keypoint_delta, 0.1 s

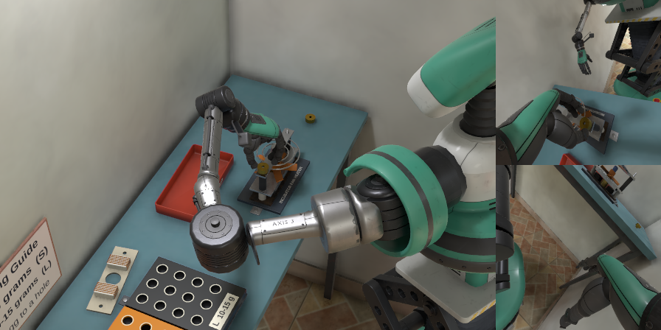R 466 1430 1320, 0 100 1, -99 0 17, 96, tips 15 -12 123, 21 106 124, 4 106 125, -12 107 122, -28 104 102. L 35 1189 1230, 0 100 1, -90 0 -43, 30, tips 15 -25 125, 24 -69 126, 6 -69 126, -10 -40 66, -22 -39 60. Base. Camera 2123, 0 70 71, 100 0 0

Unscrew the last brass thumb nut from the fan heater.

R500500500t500500500m500500500r500500500l500500500 L500513501510501503490501493t500494500i500506500m500506500r500500500l500500500 B500500500
